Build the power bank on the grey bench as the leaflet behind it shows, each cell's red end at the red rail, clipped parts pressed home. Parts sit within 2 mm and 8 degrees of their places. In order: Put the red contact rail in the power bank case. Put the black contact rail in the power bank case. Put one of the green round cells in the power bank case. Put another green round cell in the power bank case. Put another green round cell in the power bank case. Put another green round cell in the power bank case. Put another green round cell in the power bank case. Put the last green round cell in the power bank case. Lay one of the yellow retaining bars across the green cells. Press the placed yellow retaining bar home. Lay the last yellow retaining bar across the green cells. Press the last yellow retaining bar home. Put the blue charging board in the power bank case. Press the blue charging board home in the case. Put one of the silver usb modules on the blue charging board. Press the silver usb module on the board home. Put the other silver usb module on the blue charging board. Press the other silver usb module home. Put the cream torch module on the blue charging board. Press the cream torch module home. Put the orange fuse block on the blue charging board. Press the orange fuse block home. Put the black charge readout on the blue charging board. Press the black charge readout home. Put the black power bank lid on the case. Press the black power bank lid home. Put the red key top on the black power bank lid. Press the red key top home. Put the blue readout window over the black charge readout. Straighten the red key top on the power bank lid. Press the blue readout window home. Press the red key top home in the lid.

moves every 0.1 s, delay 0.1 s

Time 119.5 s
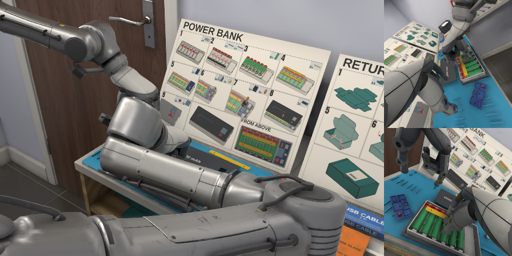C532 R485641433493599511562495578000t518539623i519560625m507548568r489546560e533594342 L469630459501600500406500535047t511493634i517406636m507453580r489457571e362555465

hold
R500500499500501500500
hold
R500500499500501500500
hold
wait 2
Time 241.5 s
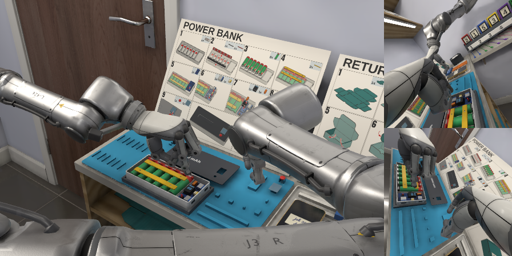C532 R530630415500600500483500599009t517533622i518569623m507547580r489543571e551564304 L498630419547587482419550530000t522453587i519452633m506453580r489457572e369594460

hold
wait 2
Lt500499502i499495502m500500501
Lt498500518i498482505m500499513
Lt493517541i500460506m499485537
Lt488547544i504448502m499461550
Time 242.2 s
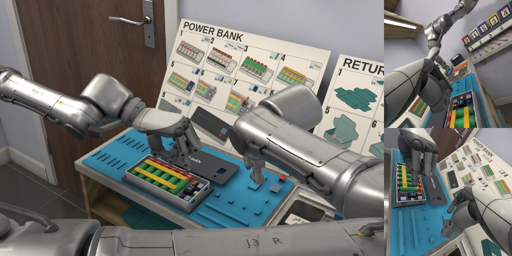C532 R530630415500600500483500599009t517533622i518569623m507547580r489543571e551564304 L498629419547587482419550530000t522453588i519450634m506453581r489457572e370593460

Lt489552528i505456497m498440540
Lt493541507i506474496m501455518
Li504487497m502472503
Lt499507498i503493498m502488499
Lm501492500
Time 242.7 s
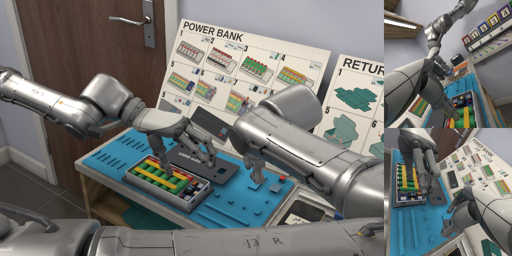C532 R530630415500600500483500599009t517533622i518569623m507547580r489543571e551564304 L498629419547587482419550530098t509507634i524391636m506395635r489457572e370593460

Lt500499500i501500500m500501500
L499497501501497500500t501495500i500504500m500506500
L500494504501493501500t501492501i500506501m500505500
L502494507501488502500i500505500m500505500
L504495510501482502500i500505500
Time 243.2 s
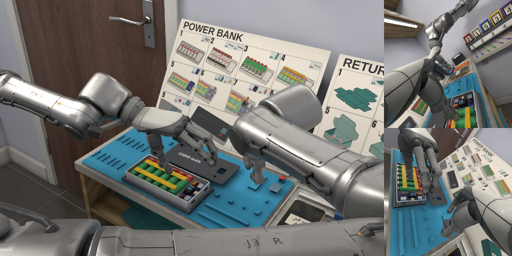C532 R530630415500600500483500599009t517533622i518569623m507547580r489543571e551564304 L498628420547587485417549527096t510504633i525392635m507393635r489457572e369596459

L505495514500476503500t500495500i500502500r500500499
L506495518500472503500t500499500r500500499
L507496520501469503500i500501500r499500500
L507497520501467504500r500500501e530526479
L508499520500466504500t500501500e536517481
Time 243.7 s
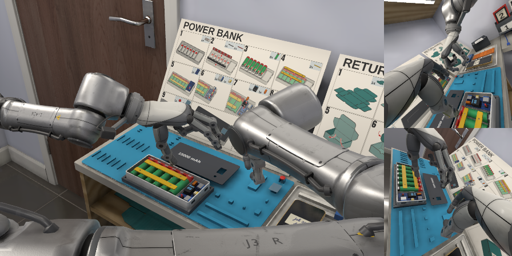C532 R530630415500600500484500599009t517533622i518569623m507547580r489543571e551564304 L501626429544590505411544488088t510500634i525396636m507396635r489457571e375614450

L508500520500466504500
L508501520499468504500
L508502519499470503500
L506506516499474503500
L505509513500479503500
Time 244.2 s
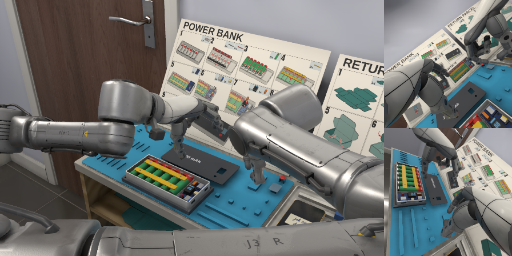C532 R531630415500600500483500599009t517533622i518569623m507547580r489543571e551564304 L505627441528593523430537438088t510501634i525397636m507396635r489457572e394621440

L503510509500485502500
L501511505500492501500e508501495
L499509502
hold
L499500500
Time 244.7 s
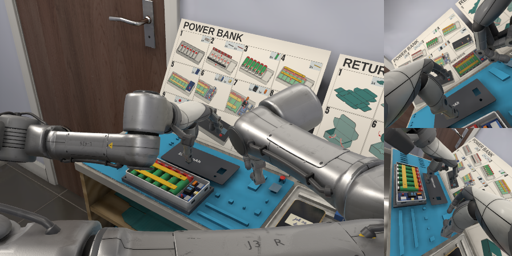C532 R531630415500600500483500599009t517533622i518569623m507547580r489543571e551564304 L506632446520594527445534423088t510501634i525397636m507396635r489457572e401622435

hold
hold
L499502499
L498507499
L498509500
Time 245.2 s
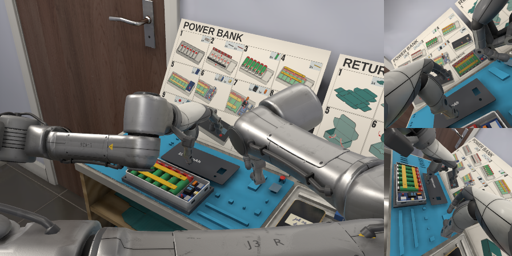C532 R531630415500600500484500599009t517533622i518569623m507547580r489543571e551564304 L506633446520594528445534423088t510501634i525397636m507396635r489457572e401623435

L499508500
L499507500
L499505499
L499503500
hold
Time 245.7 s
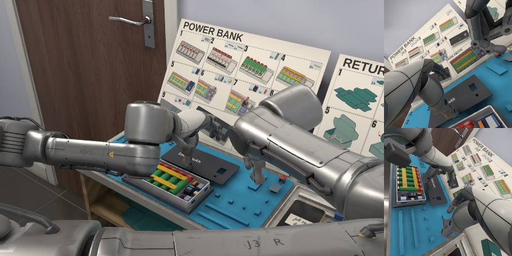C532 R531630415500600500483500599009t517533622i518569623m507547580r489543571e551564304 L506638446519594528445534423088t510501634i525397636m507396635r489457572e400625433

L499499501
L500499502
L501499503
L501499503
L500500502
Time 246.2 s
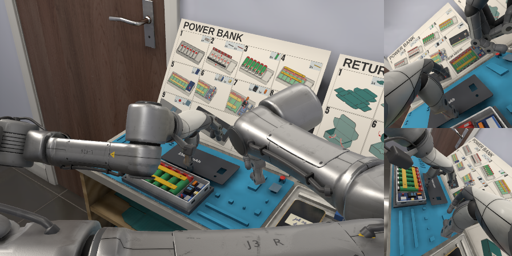C532 R530630415500600500483500599009t517533622i518569623m507547580r489543571e551564304 L507638446519594528445534423089t510502634i525397636m507396635r489457572e400624433

L500500502
hold
hold
L499499500t500498500
L498497499501500499500
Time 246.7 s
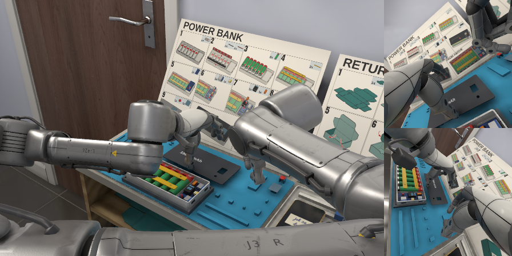C532 R530630415500600500483500599009t517533622i518569623m507547580r489543571e551564304 L507638447519594527445533423089t510502634i525397636m507396635r489457572e400624434

L498495498
L498492499
L498490500499500500500
L498489500497500502500t500501500
L498490500493501505500e508488505
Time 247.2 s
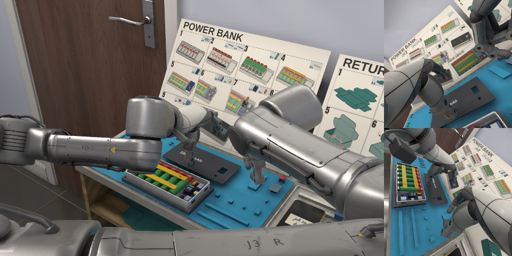C532 R530630415500600500483500599009t517533622i518569623m507547580r489543571e551564304 L507635447519594527445533423087t510500634i525397636m507396635r489457572e401624434

L499493500489502508500
L498498500486502511500
L498504500486502511500
L498508500488501509500
L498510500492501506500
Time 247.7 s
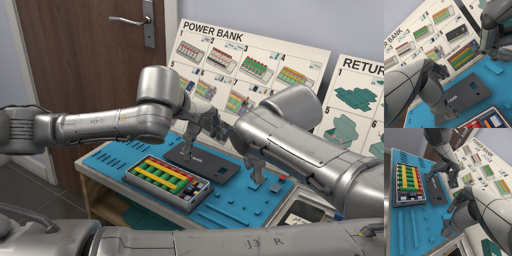C532 R531630415500600500483500599009t517533622i518569623m507547580r489543571e551564304 L506635446504600505440506421088t510501634i525397636m507396635r489457572e406618435

L499510500
L499506500
hold
hold
L498504500500499500500
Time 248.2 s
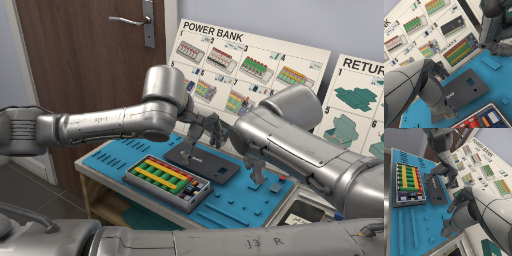C532 R530630415500600500483500599009t517533622i518569623m507547580r489543571e551564304 L506639446500600500439500421088t510501634i525397636m507396635r489457572e407618435

L498509501
L499510500
L499508500
L499506500
L499505500
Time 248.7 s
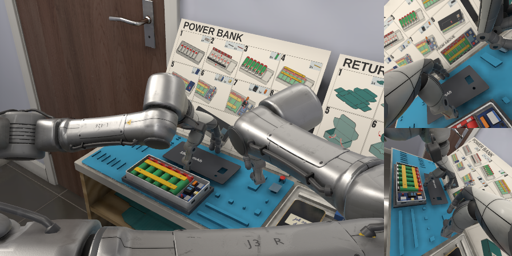C532 R531630415500600500483500599009t517533622i518569623m507547580r489543571e551564304 L506643446500600500440500420088t510501634i525397636m507396635r489457572e406620434

L499503500
L498501500
hold
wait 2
Lt501496500i500503500m500504500
Lt501492500i500506500m500507500
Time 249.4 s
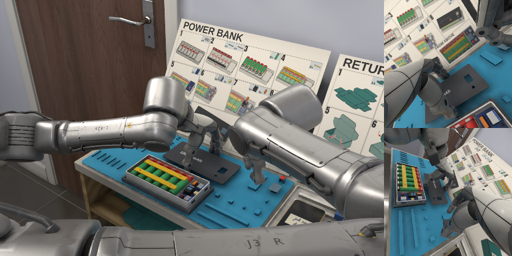C532 R531630415500600500483500599009t517533622i518569623m507547580r489543571e551564304 L506645446500600500440500420088t510501634i525397636m507396635r489457572e405621433

Lt502490500i500509500m500510500
Lt500501500i500511500m500511500
Lt500496501i500500501m501500500r500500499
Lt501489501i500500501m500500499r500500497
L499499499t501483501i500499500m500499500
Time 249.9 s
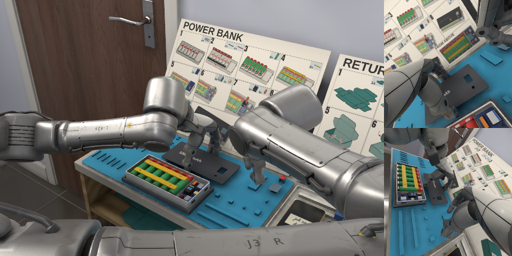C532 R531630415500600500483500599009t517533622i518569623m507547580r489543571e551564304 L506645447500600500440500420080t510500634i526404636m507404635r489457571e405621433

Lt501487501i500503500m499503500r500500497
Lt501489500i500504500m500504500r500500497
Lt500489500m500505500r500500497
Lt500489500r500500497
Lt500489500m500504500r500500497
Lt500489500r500499497
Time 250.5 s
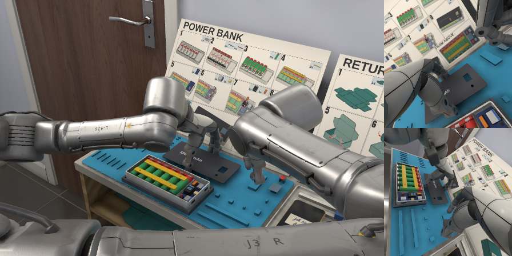C532 R530630415500600500483500599009t517533622i518569623m507547580r489543571e551564304 L506645446500600500440500420078t511497634i526402636m507403635r489457565e405621433

Lt500489500r500499497
L499498500t500489501r500499497
L499496500t500489501r500499498
L499494500t500489501
L499489500t501489500r500498499
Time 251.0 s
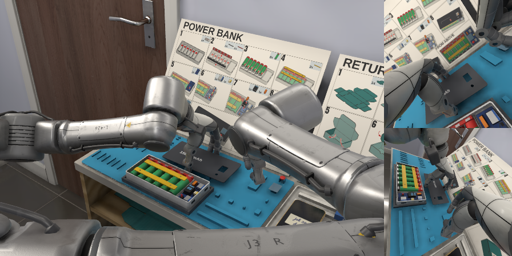C532 R531630415500600500483500599009t517533622i518569623m507547580r489543571e551564304 L506644446500600500440500420078t511497634i526402636m507403635r489455561e406621433

L498481499e504491505
L492475493e502491506
L482473483500499500500e498497504
L472478474t500490500i499505500
L466489467500499500500
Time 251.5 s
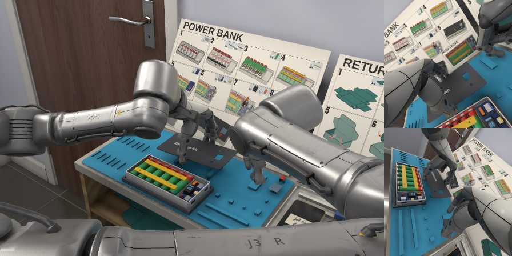C532 R531630415500600500483500599009t517533622i518569623m507547580r489543571e551564304 L501633441501600500440501420078t511496634i526402636m507402635r489453560e406618435

L466500467500499501500
L470508472499499501500
L478512480499499501500t500490500
L487514488t500490500e492508496
L494511494t500490500
